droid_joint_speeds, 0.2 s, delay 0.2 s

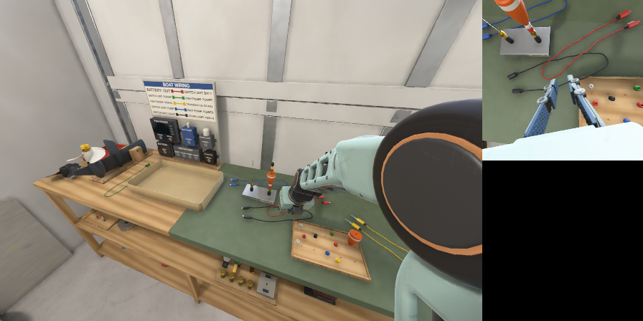R joints -53 19 -20 117 17 19 -13, 473 314 90, 38 25 -89, 56 -83 0, 25. Torso joints 277. Camera -8 189 616, 68 51 -53, 60 -80 0

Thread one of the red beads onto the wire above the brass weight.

[0.63, -0.12, 0.35, 0.44, 0.40, -0.36, -0.60, 0.82, 0.000]
